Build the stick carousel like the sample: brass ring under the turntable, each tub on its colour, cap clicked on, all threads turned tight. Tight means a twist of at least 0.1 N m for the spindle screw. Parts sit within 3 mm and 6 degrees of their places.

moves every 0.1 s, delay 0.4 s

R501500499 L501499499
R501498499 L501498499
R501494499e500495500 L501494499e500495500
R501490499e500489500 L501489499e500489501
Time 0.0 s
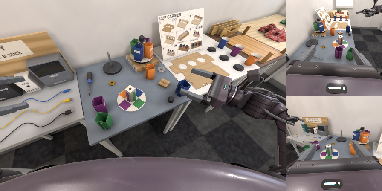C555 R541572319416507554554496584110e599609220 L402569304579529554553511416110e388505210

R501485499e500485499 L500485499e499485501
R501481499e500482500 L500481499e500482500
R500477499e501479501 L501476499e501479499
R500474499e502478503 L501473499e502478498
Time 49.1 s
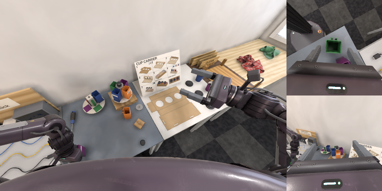C555 R541572319416507554554496584110e599609219 L410667254494591460401500515080e371555249

L500517495
L500512497501500500500
L500506497
hold
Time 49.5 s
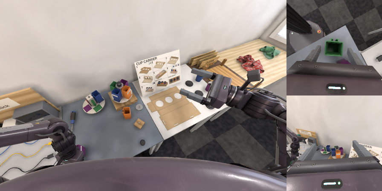C555 R541572319416507554554496584110e599609219 L411674253494591460401500515080e372558252

hold
L501500500500500500472
hold
L500499499
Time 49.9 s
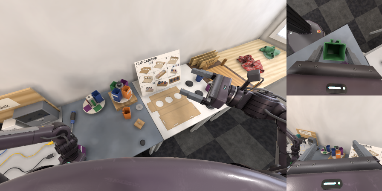C555 R541572319416507554554496584110e599609219 L410680251494591460401500515070e373560253

hold
hold
hold
L501485500
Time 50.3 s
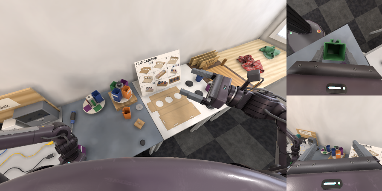C555 R541572319416507554554496584110e599609219 L411680251494591460401500515055e373561254

L502468501500502500500
L505455503500509500500
L507450506500515500500
L508459511500518501500
L508471514499519501500
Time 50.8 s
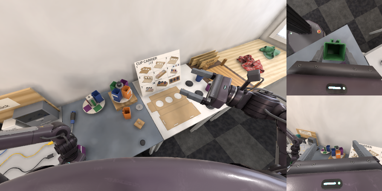C555 R541572319416507554554496584110e599609219 L411677251494591460401500515055e373559252

L508478516499518500500e507493529
L508479522500521499500e511481539
Re500500501 L507479533500527500500e518475550
L506481543500531501500e525474553
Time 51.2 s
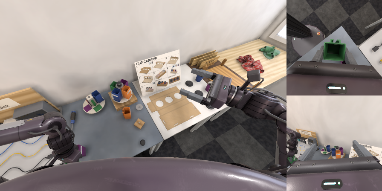C554 R541572319416507554554496584110e599609220 L413657256485592463407500537055e372555251

L506487551500532501500e528480548
L506493556500532500500e531480542
L504497560500532500500e528481534
L501498561501532500500e523487524
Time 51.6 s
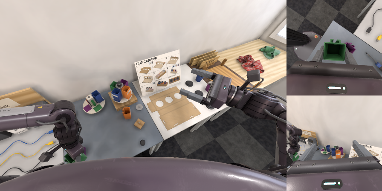C555 R541572319416507554554496584110e599609219 L417648268473591470427500568055e379545270

L499498561501532499500e518490516
L496498561501532499500
L493498561501532500500
L491497561501532500500
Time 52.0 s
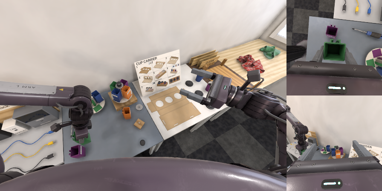C555 R541572318416507554554496584110e598609219 L418645290462591484462500592055e389539283

L489497560500533500500e496502497
L487497558500532500500e489511492
L484498557501531499500e484519488
L485502548501527499500e487520490
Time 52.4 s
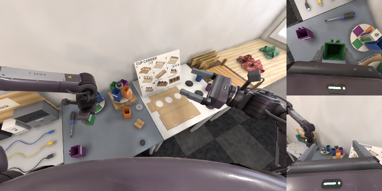C555 R541572318416507554554496584110e598609219 L416644321460591506516500599055e395535288

L488508532501519500500e494516496
L493510517501510500500e499512501
L498505506501504500500e500505500
hold
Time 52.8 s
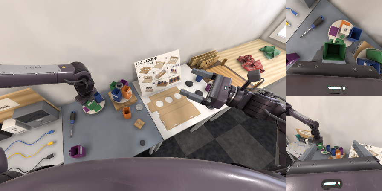C555 R541572318416507554554496584110e598609218 L412644344466591522555501583055e391539285

hold
hold
hold
hold
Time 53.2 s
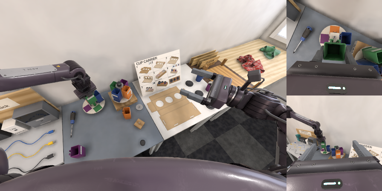C555 R541572318416507554554496584110e598609218 L409647354471591529570500571055e390544284

L500501499
hold
hold
hold
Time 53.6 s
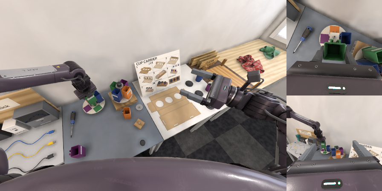C555 R541572318416507554554496584110e598609218 L409647354471591529570500571055e390544284

L500499498
L500500498
L500502498
L500503498
L500503499
L500503500
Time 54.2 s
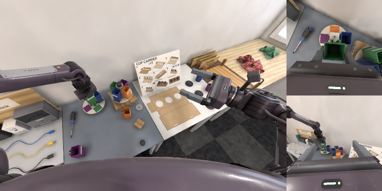C555 R541572318416507554554496584110e598609218 L408647354471591529570500571055e390544284

L500504499
L500504499
L500505499
L500505499
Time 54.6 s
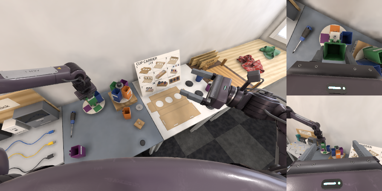C555 R541572318416507554554496584110e598609218 L408649353471591529570500571055e390545284

L500503499
L500501499
hold
hold
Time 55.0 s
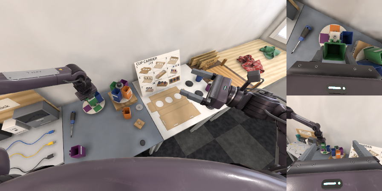C555 R541572318416507554554496584110e598609218 L408651354471591529570500571055e390546285

L501509498
L501520498
L500526499e504519504
L500526499
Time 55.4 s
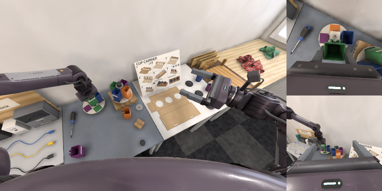C555 R541572318416507554554496584110e598609218 L408652354471591529570500571055e390547285

L500526499
L500524499
L500518498
L501511499500500499516
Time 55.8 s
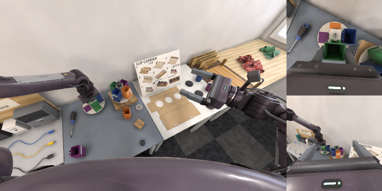C555 R541572318416507554554496584110e598609218 L408660354471591529570500571055e392551286

L500505499
L500501499
hold
hold
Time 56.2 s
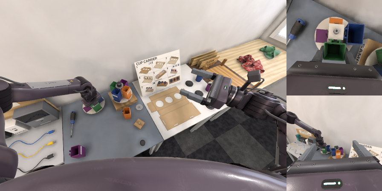C555 R541572318416507554554496584110e598609218 L408670353471591529570500571055e394557288

hold
hold
hold
hold
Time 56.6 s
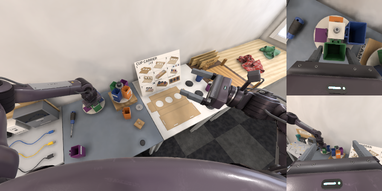C555 R541572318416507554554496584110e598609218 L408672354471592528570500572071e395558288

L501484497
L504469496500501500500
L512463495500508500500
L520467493500517500500
L526481493499525500500
L530496494498530499503
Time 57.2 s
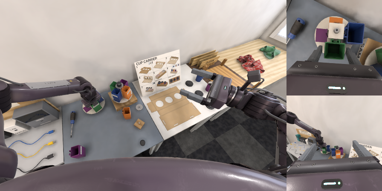C555 R541572318416507554554496584110e598609218 L409667353471591529570500571071e394557287

L531504494498532499500
L531505494499533499500e495502495
L531505494499533499500
L531506493499532500500
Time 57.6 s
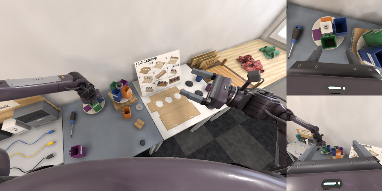C555 R541572318416507554554496584110e598609219 L418657351481592535588500548071e388550283

L531506492499532500500e502503503
L531506492499532500500e505505505
L531506492499532500500e505509505
L530505492498533500503e508508508
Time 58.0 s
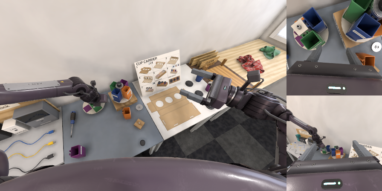C555 R541572318416507554554496584110e598609219 L432659348500593537600500500074e387550281

L530505492498533500500
L530505492499532501504
L529506490500532501500
L528505491500532501504e516507514
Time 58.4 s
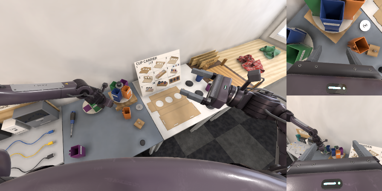C555 R541572318416507554554496584110e598609219 L446662345517594531588500453074e388552283

Re502499501 L527505491499531501500
L525505491499529501500
L520504493500522501500
L513503494500515501500
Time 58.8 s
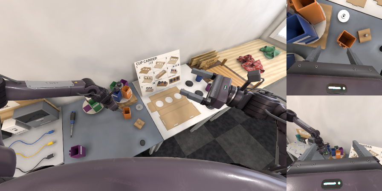C555 R541571318416507554554496584110e598609219 L460665341528594517549500413079e396553290

L506500497500508500500
hold
L499500499
hold
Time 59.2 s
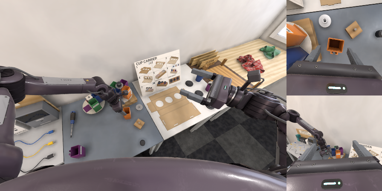C555 R541572318416507554554496584110e598609218 L469667339531595506519500402079e402554295

L500501499
L502508499
L504517499
L505521499
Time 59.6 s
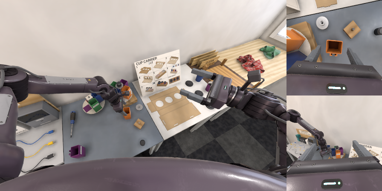C555 R541572318416507554554496584110e598609218 L470668338531595504515500401079e404554296

L504521500500500500491
L502517500
L501512499
L500506499
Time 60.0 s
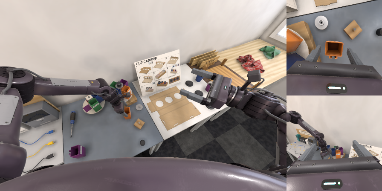C555 R541572318416507554554496584110e598609218 L471673339531595504515500401079e406557297

hold
L499499499
L499499499501500500472
hold
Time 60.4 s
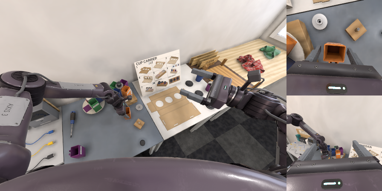C555 R541572318416507554554496584110e598609218 L472680338531595504515499401077e410562298

L500499499
hold
hold
hold
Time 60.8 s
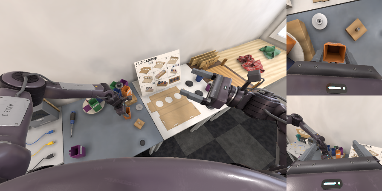C555 R541572318416507554554496584110e598609218 L472680339531595505515500401055e410562298

hold
L498484499
L495469500500497500500
L485459501500489500500
L474457501499481500500
L465461502499474500500
L460467503500469500500
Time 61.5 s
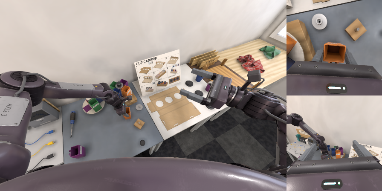C555 R541572318416507554554496584110e598609218 L472675339531595505515501401055e406558297

L457472505500468500500
L457473507500468500500
L457476508500468500500
L457478508500468500500e486493481
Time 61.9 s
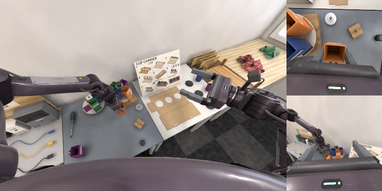C555 R541572318416507554554496584110e598609218 L462660340528595513541500409055e395551290

L456481510500468500500e490492485
L455484513500468501500
L454488515500468501500
L454491518500468500500
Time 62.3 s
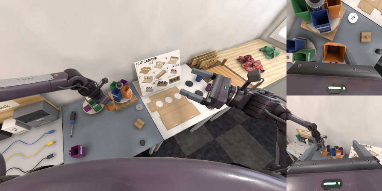C555 R541572318416507554554496584110e598609219 L443648343519595525579500439055e384548277

L454495520500468500500
L454497522500468501500
L455500523500468501500
L458501524500468500500
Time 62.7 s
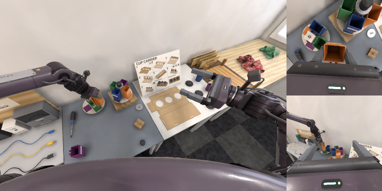C555 R541572318416507554554496584110e599609219 L423641349505595531599500484055e380545271

L465504527500469500500
L473508528500471501500
L484513522500479501500
L494516514501488501500
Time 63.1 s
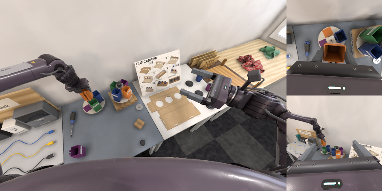C555 R541572318416507554554496584110e599609219 L402640359490595529594500533055e382546275

L499511505
hold
L501498498500500500500
hold
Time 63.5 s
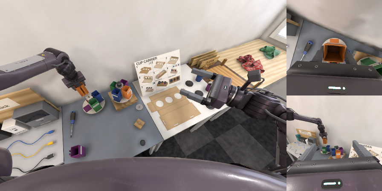C555 R541572318416507554554496584110e599609218 L390644370479595522573500568055e392550286

L501499500
hold
hold
L500501499
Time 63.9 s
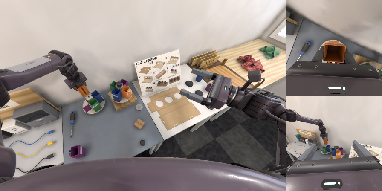C555 R541572318416507554554496584110e598609218 L389647372478595522570500571055e395552288

L499502499
L499503499
L500503499
L501503498
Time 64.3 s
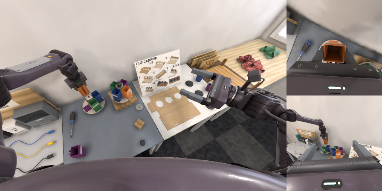C555 R541572318416507554554496584110e598609218 L389647372478595522570500571055e395552289

L502503498e504500503
L501504498e505501505
L501504499
L500505498
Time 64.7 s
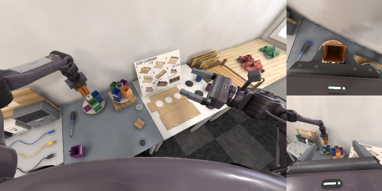C555 R541572318416507554554496584110e599609218 L389649372478595522570500571055e396553289

L500499499
hold
hold
hold
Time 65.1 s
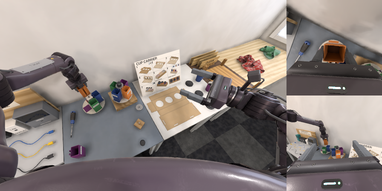C555 R541572318416507554554496584110e598609218 L389650373478595522570500571055e396554290

hold
hold
L500498498
L500497498
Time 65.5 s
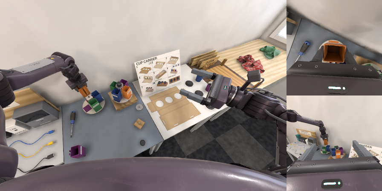C555 R541572318416507554554496584110e599609218 L389650372478595521570500571055e396553290

L500496498
L501498498
L501501498
L501503499
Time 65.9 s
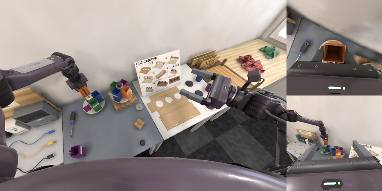C555 R541572318416507554554496584110e598609218 L389650372478595522570500571055e396553290

L501504499
L500505499
L500504499
hold
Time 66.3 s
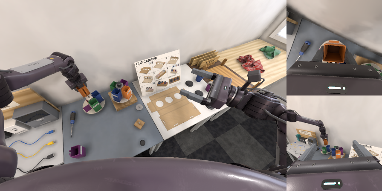C555 R541572318416507554554496584110e598609218 L389650372478595522570500571055e396553289

hold
hold
hold
hold
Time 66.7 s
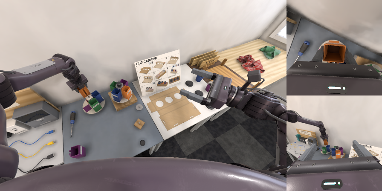C555 R541572318416507554554496584110e598609218 L389653372478595522570500571055e396555290

L501498498
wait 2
L500509499
L500520499
L501526498
L501526499
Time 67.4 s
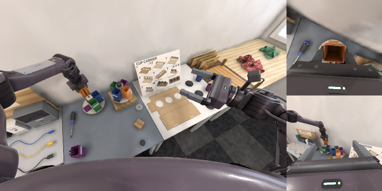C555 R541572318416507554554496584110e598609218 L389652372478595522570500571055e396554290

L500526498
L500524498
L500518498
L501511499501500500516
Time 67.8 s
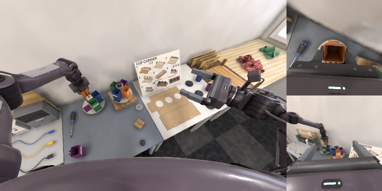C555 R541572318416507554554496584110e598609218 L390660372478595522570500571055e399559291

L501505499
L500500498500500500500
hold
hold
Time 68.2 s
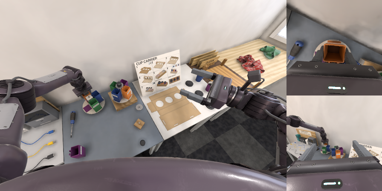C555 R541572318416507554554496584110e598609218 L389671372478595522570500571055e403565293

L501499499
hold
hold
hold
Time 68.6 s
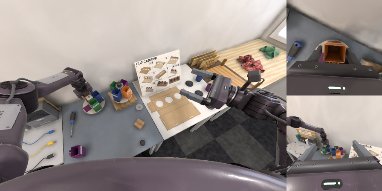C555 R541572318416507554554496584110e598609218 L389672372478595522570500571071e404566293

L501483497
L502468495
L504459486501496500500
L506460473500492501500
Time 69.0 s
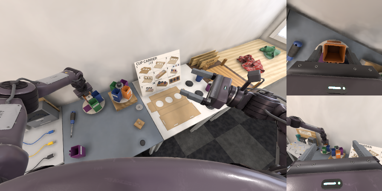C555 R541572318416507554554496584110e598609218 L390672372478595522570500571071e404566293

L506471455500487501500e472481476
L507486441501482501503e473488472
L507496433501479502500
L508500432500478502504
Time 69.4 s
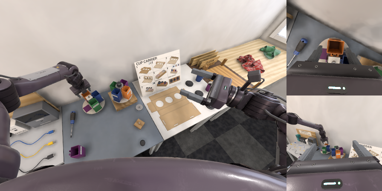C555 R541572318416507554554496584110e598609218 L391659368477595522567499574071e396559289

L508503432500478502500
L508506432500478502500
L508509432500478502500e491502484
L508511432500478502503
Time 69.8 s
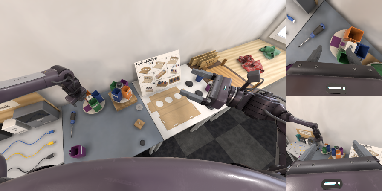C555 R541572318416507554554496584110e598609218 L395653339469594515541499591075e382554273

L508514433499478502500
L508517433499478502500
L508518436499479502500
L508518441499480502500
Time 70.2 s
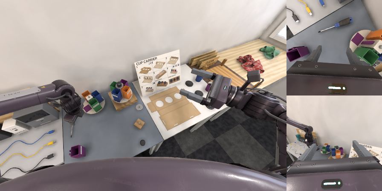C555 R541572318416507554554496584110e599609219 L398656314463593506514499599078e378554266

L507514454499484501500
L505510468500490501500
L502505484500495500500e501500501
L501501495
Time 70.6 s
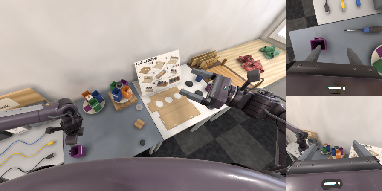C555 R541572318416507554554496584110e599609219 L401664286461592493481500598078e376558261

hold
hold
hold
hold
